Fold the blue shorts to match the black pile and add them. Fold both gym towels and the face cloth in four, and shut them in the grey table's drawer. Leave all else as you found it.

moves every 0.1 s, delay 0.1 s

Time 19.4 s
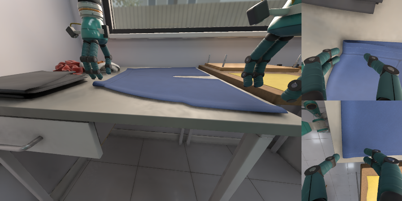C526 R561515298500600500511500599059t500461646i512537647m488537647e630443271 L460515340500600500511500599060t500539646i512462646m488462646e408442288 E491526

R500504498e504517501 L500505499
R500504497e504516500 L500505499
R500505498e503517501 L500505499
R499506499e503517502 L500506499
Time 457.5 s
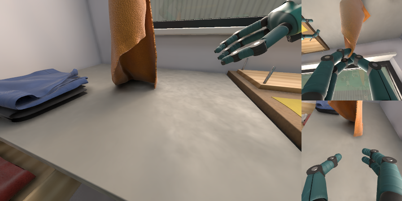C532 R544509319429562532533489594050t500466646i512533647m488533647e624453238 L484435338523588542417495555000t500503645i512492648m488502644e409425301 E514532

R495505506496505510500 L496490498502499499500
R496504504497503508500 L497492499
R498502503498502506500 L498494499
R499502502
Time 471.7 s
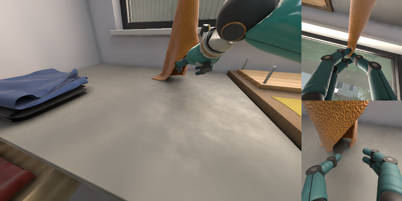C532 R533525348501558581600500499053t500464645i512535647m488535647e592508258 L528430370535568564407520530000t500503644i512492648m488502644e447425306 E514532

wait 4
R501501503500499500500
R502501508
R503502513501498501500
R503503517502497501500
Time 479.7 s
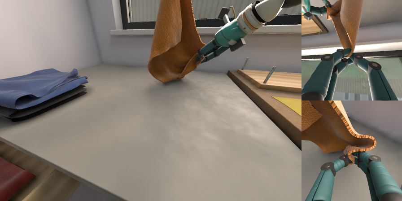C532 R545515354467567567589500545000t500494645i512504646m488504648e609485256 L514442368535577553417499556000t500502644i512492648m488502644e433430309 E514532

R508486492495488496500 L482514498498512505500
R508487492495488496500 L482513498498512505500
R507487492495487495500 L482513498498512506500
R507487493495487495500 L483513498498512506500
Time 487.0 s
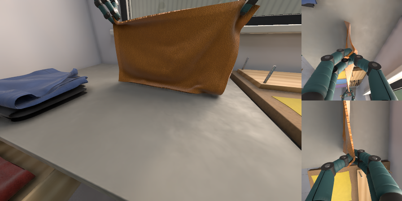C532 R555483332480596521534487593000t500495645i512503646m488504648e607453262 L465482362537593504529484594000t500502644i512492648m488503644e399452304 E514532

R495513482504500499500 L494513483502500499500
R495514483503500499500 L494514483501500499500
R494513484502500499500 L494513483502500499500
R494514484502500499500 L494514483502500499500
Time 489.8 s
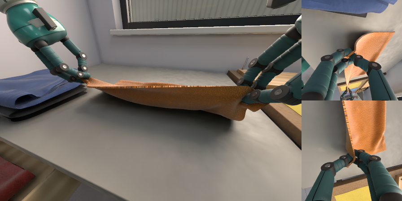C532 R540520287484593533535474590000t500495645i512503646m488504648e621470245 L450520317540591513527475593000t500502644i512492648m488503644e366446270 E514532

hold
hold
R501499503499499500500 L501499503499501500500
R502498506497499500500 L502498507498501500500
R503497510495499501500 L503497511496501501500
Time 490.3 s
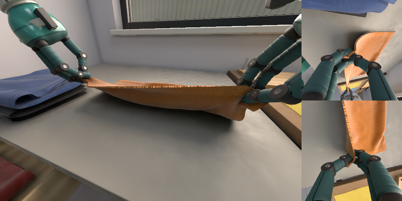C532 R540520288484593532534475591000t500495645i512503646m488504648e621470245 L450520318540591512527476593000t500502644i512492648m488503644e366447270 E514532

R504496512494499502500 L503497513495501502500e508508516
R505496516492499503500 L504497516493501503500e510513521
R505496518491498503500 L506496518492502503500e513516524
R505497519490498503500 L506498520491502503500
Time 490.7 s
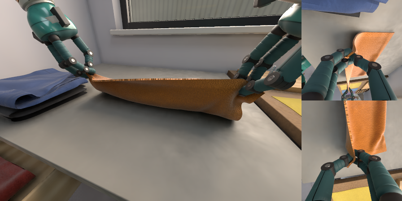C532 R542519293480596521534486593000t500495645i512503646m488504648e620468246 L452518324537593503530485594000t500502644i512492648m488503644e369451277 E514532

R505500519489498503500 L506500520491501503500
R505500519490499503500 L506501520491500504500
R506501518490499503500 L506501520490500505500
R506502518490499503500 L507501520490500505500
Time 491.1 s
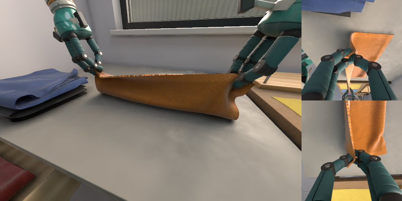C532 R544519301476597506532502595000t500495645i512503646m488504648e617469251 L454519332532594490531500595000t500502644i512492648m488503644e377459288 E514532

R506503519490499503500 L507502519491500504500
R506503519490499502500 L506503519492500504500
R505503519491499501500 L506503519492500504500
R505505518492499501500 L506505519493500504500
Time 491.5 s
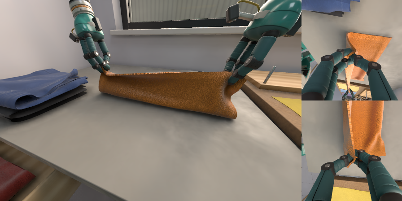C532 R546520309472595491530518594000t500495645i512504646m488504648e612470256 L457519340527593476531515594000t500502644i512492648m488503644e388464298 E514532

R506508518492499501500 L506508518494499504500
R506509517493499501500 L506509517494499505500
R505510516494499501500 L506509517495499504500
R505510516495499500500 L506510516496499504500
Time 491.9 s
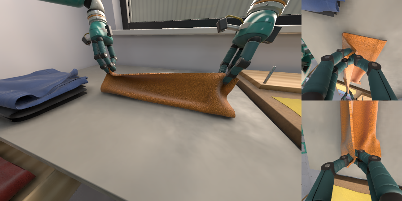C532 R548523316470593479528529592000t500495645i512504646m488504648e605472263 L460523347521592467529526592000t500502644i512492648m488503644e401467306 E514532

R505510516496499500500 L506511515497499504500
R504511515497499499500 L506512515498499503500
R504512515497500498500 L505512515498498503500
R504512514498500498500 L505513514499498503500
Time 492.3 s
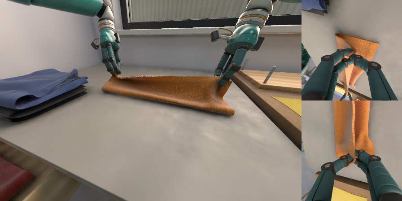C532 R550528323471592473526535590000t500495645i512504646m488504648e598474269 L462528354517591463526532591000t500502644i512492648m488503644e413470310 E514532

R505513514498500499500 L505513514499499503500
R504512512 L504513512499499503500
R502510509 L504511509500499502500
R502508507500500499500 L502508507501499501500
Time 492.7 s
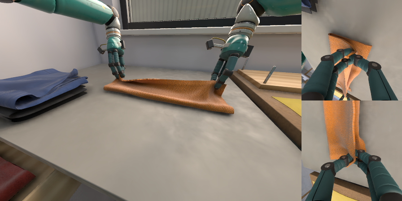C532 R552533328472591471527537589000t500495645i512504646m488504648e591476273 L464533359514591461523535591000t500502644i512492648m488503644e426472313 E514532

R502506505 L501506505500499501500
hold
hold
hold
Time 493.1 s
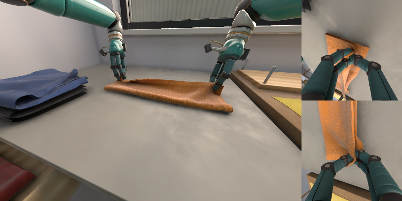C532 R553535330473592471527537589000t500495645i512504646m488504648e588476275 L464535361514591462522535591000t500502644i512492648m488503644e432473313 E514532

L500500500
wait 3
Rt500525484i500481489m500477487 Lt500477484i500524487m500513491
Rt500508494i500496495m500493494 Lt500494494i500509494m500498498
Rt500489500i500511499m500510498 Lt500513500i500493498m500482502
Rt500483501i500516500m500516499 Lt500519502i500488499m500478503
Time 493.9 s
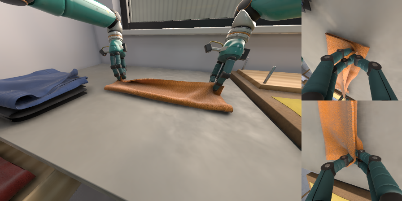C532 R553535330473592471527537589000t500496644i512505646m488505647e588476275 L464535361514591462522535591000t500502643i512492647m488500644e432473313 E514532

Rt500481502i500516501m500517500 Lt500522503i500486500m500481503
Rt500488501i500511501 Lt500516502i500489500
Rt500496500i500504500m500504500 Lt500505500i500496500
Rt500501500 Lt500499500i500500501
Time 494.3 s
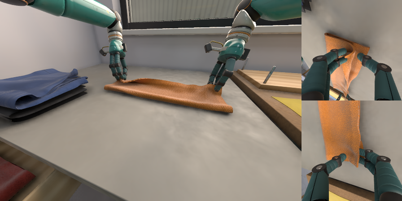C532 R553535330473592471527537589027t500477645i512521646m488521646e588476275 L464535361514591462521535591027t500524645i512479646m488481646e432473313 E514532

Ri500499500
Rm500499500 Li500502500
hold
hold
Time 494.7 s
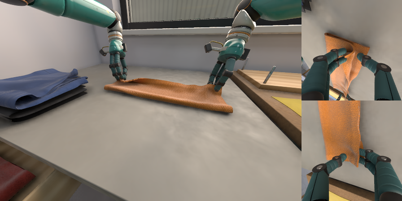C532 R553535330473592471527537589025t500479645i512521646m488521646e588476275 L464535361514591462521535591025t500521645i512480647m488480646e432473313 E514532

R501500503501500500500 L501500503501500499500
R503501507503500499500 L502501507502499499500
R505501512505500498500 L503501513505499498500
R508501516508500498500 L504501518508499498500
R509499519511500496500e505493499 L505499521510498498500
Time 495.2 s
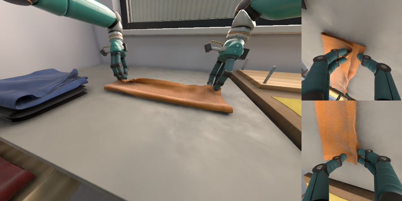C532 R554535333474593474528533590025t500479645i512520646m488520646e587476275 L465536364515592465521531593024t500521645i512480646m488480646e434473313 E514532

R508496519513501495500e509491497 L507497520513498498500
R507487513512499495500 L507489515512496499500
R505477504510496496500 L507479506509492501500
R505470499508494495500 L510474500506489502500
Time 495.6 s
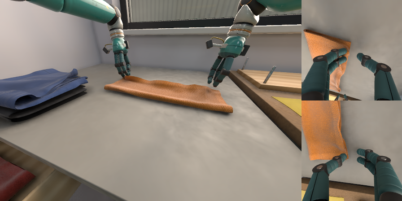C532 R557533340480597490529515595024t500479645i512520646m488520646e590472274 L468533372519596481518515597024t500521645i512480646m488480646e430471313 E514532

R506468497507493495500 L511472497504488503500
R505469495506491495500 L511473495503486503500
R505472492506491495500 L510475493502485503500
R503474489505491495500 L509478491501484503500
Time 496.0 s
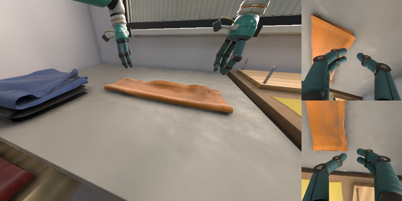C532 R560520339487599499519503598024t500479645i512520646m488520646e597466271 L472522372517598492500508600024t500521645i512480646m488480646e423464313 E514532

R502476487504492496500 L509479490501484503500
R501479485504492496500e513485490 L509482490501484503500
R501481484504492496500 L508484489501484502500
R501483483503492497500 L507486488500484502500
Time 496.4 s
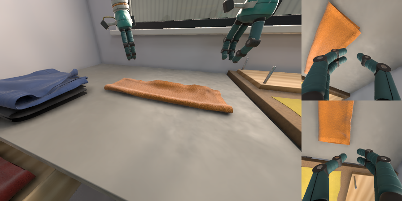C532 R561510334494600506506494600024t500479645i512520646m488520646e603460266 L476513368514599497476506597024t500521645i512480646m488480646e419459312 E514532

R500485482502492498500 L506488487500484502500
R499487482502492498500 L506490486499483502500
R499490481501493498500 L506491486499484502500
R499492482501494498500 L505493486499485501500
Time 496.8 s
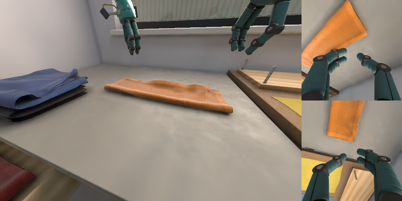C532 R561503327497599510494490599024t500479645i512520646m488520646e608456262 L479508362512599501453505588024t500521645i512480646m488480646e417456312 E514532

R500494484501494499500 L504496487499487501500
R499497488500495499500 L503498490498490500500
R499498491500497499500 L502499493499493500500
R499499495500498500500 L501499496499495500500
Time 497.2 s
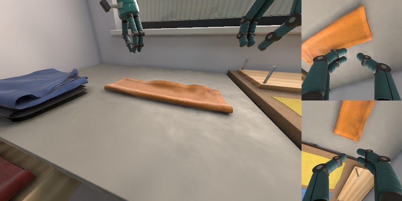C532 R561500320498599511485489598024t500479645i512520646m488520646e611454258 L481505357510599501437505578024t500521645i512480646m488480646e415455311 E514532

hold
hold
R500500499 Lt500501500i500499500m500499500
R500499497500499499500 L503501497500498501500t500509500i500490500m500490500
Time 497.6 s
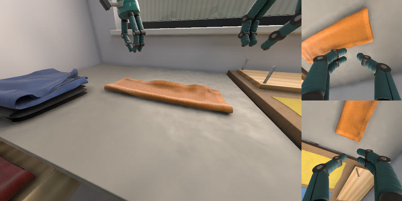C532 R561500318498599511483488598024t500479645i512520646m488520646e612454257 L481505356510600501434506575024t500521645i512480646m488480646e415454311 E514532

R501497495500498499500 L507503493500495502500t500516500i500484500m500484500
R502495493501497499500 L512505490500493502500
R502493490501496498500 L516506487499491502500
R502492487501495498500 L520509484499488503500e513499503
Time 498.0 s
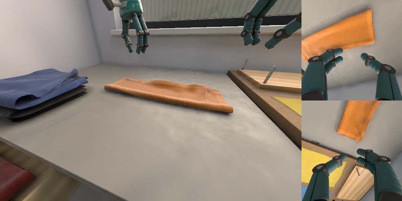C532 R561499316499599512481488597024t500479645i512520646m488520646e613453256 L484506353508600501429505570049t500534646i512468647m488468647e417455311 E514532

R502491485502494497500 L521512483499487503500
R502491484502493497500 L522515482499487503500
R502491483502493497500 L521517482499488503500
R501493483501493497500 L520519483499489502500
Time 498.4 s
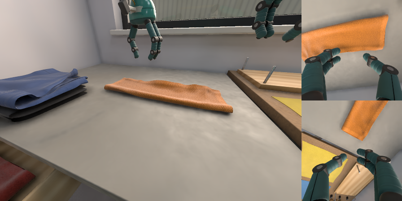C532 R562495310502599515472486595024t500479645i512520646m488520646e616451252 L493511346503600500417503556056t500537645i512464646m488464646e423455313 E514532

R501493483501494497500 L519520484499490501500
R501494483501494497500 L519521486500492500500
R501495483501494497500e507492488 L518522487500493500500
R501496483501494498500 L515525488500495500500
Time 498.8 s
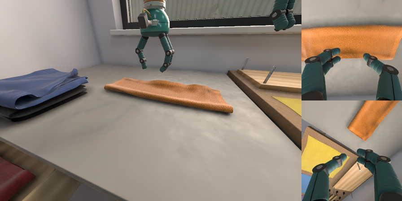C532 R563492303505598517462486591024t500479645i512520646m488520646e618449248 L501520339501600500410501543056t500537645i512464646m488464646e429459314 E514532

R501497483501494498500 L512527490500496500500
R500497486501495498500 L507525494
R499498489501496498500 L504523498
R500498492501497499500 L501518500
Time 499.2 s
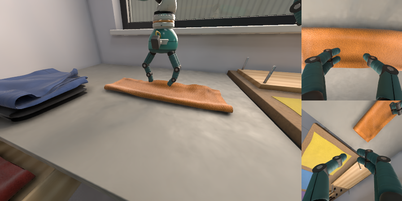C532 R563491296507598520454485587024t500479645i512520646m488520646e621446243 L506531335501600500407501538056t500537645i512464646m488464646e434465314 E514532

R500499495500498499500 L500513500
L500506500
R499500499500500500500
R500500500
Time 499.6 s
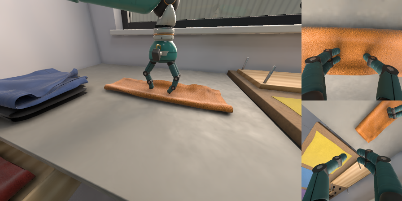C532 R563490294507598521451486586024t500479645i512520646m488520646e621446242 L507536335501600500407501538056t500537645i512464646m488464646e434468314 E514532

hold
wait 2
L500501500
L501503500
L502505500
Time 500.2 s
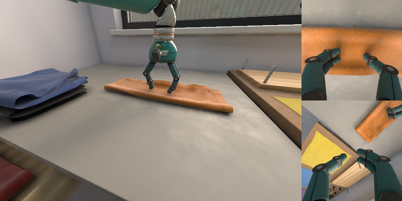C532 R563490294507598521451485586024t500479645i512520646m488520646e621446242 L507536335501600500407501538056t500537645i512464646m488464646e434468314 E514532

L503505500
L502505500
hold
hold
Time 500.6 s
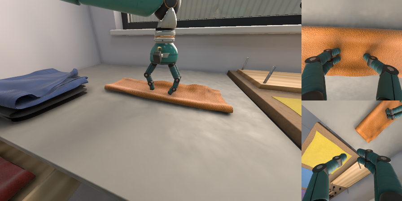C532 R563490294507598521451485586024t500479645i512520646m488520646e621446242 L507538335501600500407501538056t500538645i512465646m488465646e435469314 E514532

Lt500499500i500498501
Lm500499501
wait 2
Lt500495500i500504500m500505500
L500503500i500505500
Lt500495500
L500503500t500495500i500505500m500505500
